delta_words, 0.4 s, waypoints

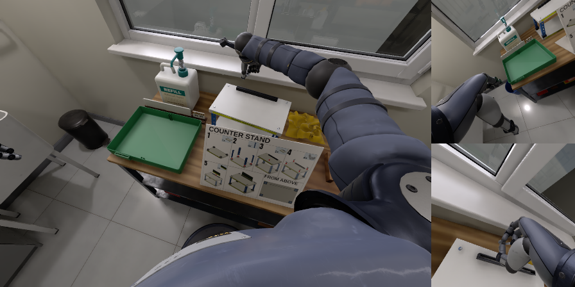R 150 480 697, 0 100 0, 57 0 82, 2, tips 18 34 106, 18 57 108, 6 45 63, -10 43 55, -22 42 50. L -513 353 136, 0 100 0, -18 0 -98, 96, tips 15 12 123, 21 -104 125, 4 -106 125, -13 -107 121, -28 -104 102. Base. Head -20 57. Camera 736, 0 84 55, 100 0 0

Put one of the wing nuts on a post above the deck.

R right 2 cw 1 close 2t499505497i501493496m500500500r501499501l500500500 L right 1 away 1 tipaway 0 close 1t500500500i500498500m500501500r500501501l500500500 B500500554
